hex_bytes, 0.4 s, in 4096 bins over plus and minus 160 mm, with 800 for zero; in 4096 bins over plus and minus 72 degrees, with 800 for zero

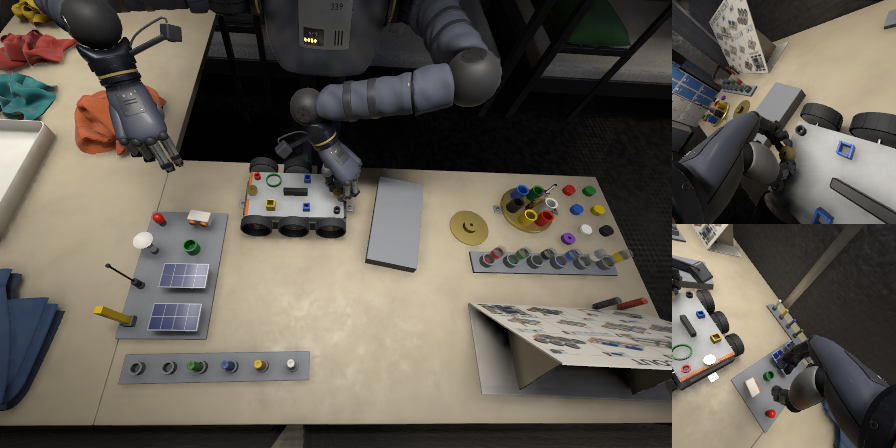R -286 501 400, 1 100 1, 43 0 -90, 25, tips 15 27 124, 24 67 125, 6 67 125, -10 40 66, -21 39 59. L 46 665 436, 0 100 0, -80 0 60, 19, tips 15 -30 124, 24 -63 125, 6 -64 124, -10 -40 61, -21 -40 55. Base. Camera 744, 6 89 46, 100 -6 0

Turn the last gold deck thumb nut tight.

800800800800800800BD68008008008008008008008008008008008008008008007FA7FF8017FA7F4CB8F5A8008008008008008008008008008017F37E37FA7EE7DF800800800
